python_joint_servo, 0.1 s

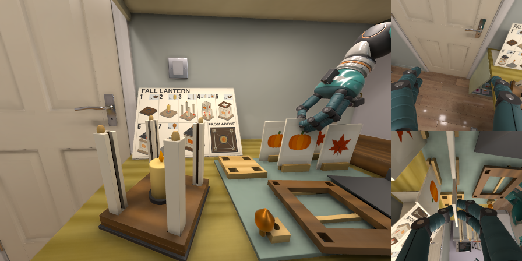R joints 80 73 -61 73 -56 82 11, 540 -290 146, -2 56 -83, -100 -8 -3, 0, tips 0 -10 144, 12 6 146, -12 6 145. L joints -7 71 73 138 -98 100 -53, 318 472 316, 75 15 -64, 21 -98 1, 126, tips 0 75 145, 12 -74 147, -12 -74 147. Torso joints 465. Base. Head 0 14. Camera 201 0 214, 97 0 -24, 0 -100 0
right.servo_j([1.399, 1.278, -1.057, 1.275, -0.970, 1.438, 0.190])
right.gripper.move(0.000)
right.move_thumb(0.000, -0.010, 0.144)
right.move_index(0.012, 0.006, 0.146)
right.move_middle(-0.012, 0.006, 0.145)
left.servo_j([-0.122, 1.242, 1.281, 2.416, -1.714, 1.751, -0.928])
left.gripper.move(0.126)
left.move_thumb(0.000, 0.075, 0.145)
left.move_index(0.012, -0.074, 0.147)
left.move_middle(-0.012, -0.074, 0.147)
torso.move(0.465)
base.move(0.000, 0.000, 0.000)
head.move(-0.001, 0.245)

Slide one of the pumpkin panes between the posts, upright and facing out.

right.servo_j([1.442, 1.275, -1.047, 1.259, -0.962, 1.502, 0.183])
right.move_thumb(0.000, 0.009, 0.134)
right.move_index(0.012, -0.011, 0.138)
right.move_middle(-0.012, -0.007, 0.139)
left.servo_j([-0.123, 1.241, 1.280, 2.415, -1.715, 1.751, -0.929])
